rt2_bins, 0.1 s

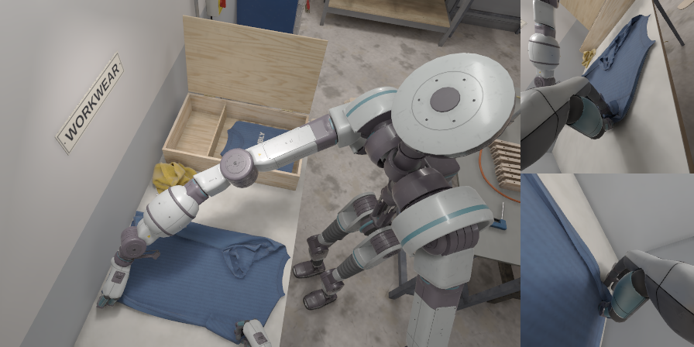R 1008 -29 873, 48 -14 -86, 41 91 9, 37, tips 22 30 152, 30 86 154, 6 89 154. L 574 263 873, 37 -8 -92, -7 99 -12, 0, tips 23 -52 151, 29 -71 154, 6 -68 153. Base. Camera 633 379 2146, -21 -51 -84, -96 29 6

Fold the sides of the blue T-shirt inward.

0 128 128 128 128 128 128 175 128 133 127 128 125 128 128 126 128 128 128 128 128 128 128 255 128 128 128 128 128 128 128 128 128 128 128 128
